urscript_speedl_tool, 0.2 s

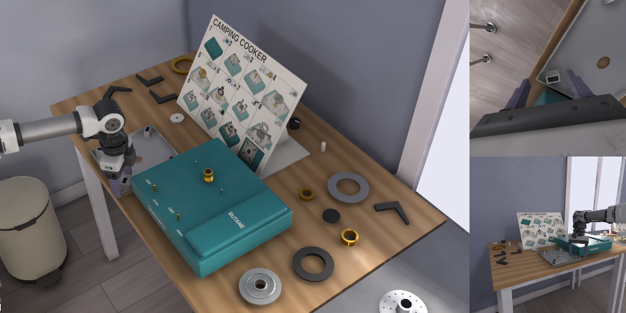R -300 1054 993, 0 100 0, 18 0 98, 72. Base. Camera 1089, 0 70 72, 100 1 0

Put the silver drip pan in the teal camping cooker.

speedl(in_tool([0.002, -0.003, 0.072, 0.00, 0.00, 0.00]), a=5)
rq_move(88)
set_base([0.000, 0.000, 0.00])
